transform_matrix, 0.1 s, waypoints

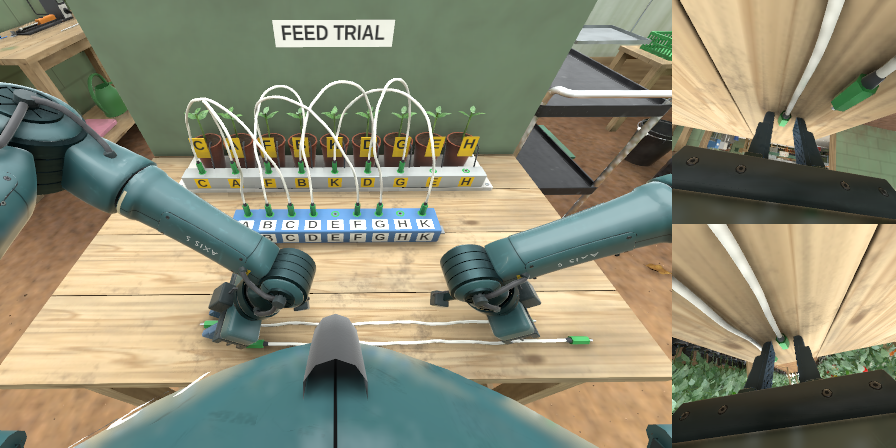R 307 -322 18, 1 -70 -71, 100 1 1, 25. L 301 207 16, 1 70 -71, -100 1 0, 25. Base. Head 0 48. Camera 108 0 481, 67 0 -74, 0 -100 0
right matrix: 0.000 1.000 0.011 0.307 0.711 0.007 -0.703 -0.322 -0.703 0.008 -0.711 0.018; gripper: 0.025
left matrix: -0.005 -1.000 0.010 0.301 -0.712 0.010 0.702 0.207 -0.702 -0.003 -0.712 0.016; gripper: 0.025
base: 0.000 0.000 0.000
head: -0.002 0.836

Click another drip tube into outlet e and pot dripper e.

right matrix: 0.007 1.000 0.005 0.307 0.711 -0.001 -0.703 -0.322 -0.703 0.009 -0.711 0.016; gripper: 0.001
left matrix: -0.004 -1.000 0.010 0.302 -0.713 0.010 0.701 0.207 -0.701 -0.005 -0.713 0.016; gripper: 0.001
base: -0.001 0.000 0.000
head: 0.000 0.834
